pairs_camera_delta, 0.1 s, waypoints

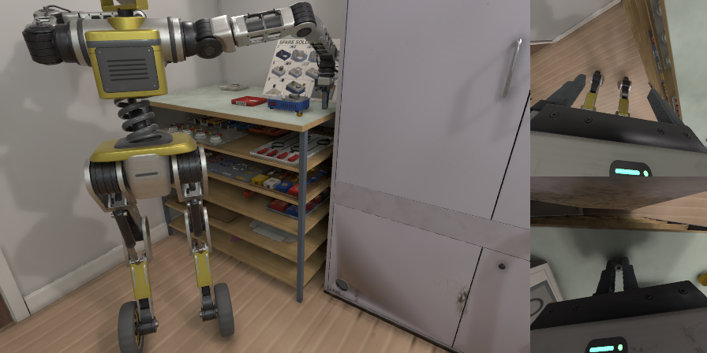R 251 -297 1355, 2 91 41, -37 39 -84, 14. L -479 -411 1316, 3 91 41, 97 -13 22, 110. Base. Camera 1156, -3 -91 -41

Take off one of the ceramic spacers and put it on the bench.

R: position x=-1 y=+0 z=+0 rotation rx=+0.1 ry=-0.2 rz=-0.2 grip=+14 | base forward=+0 left=+0 turn_left=+0.0
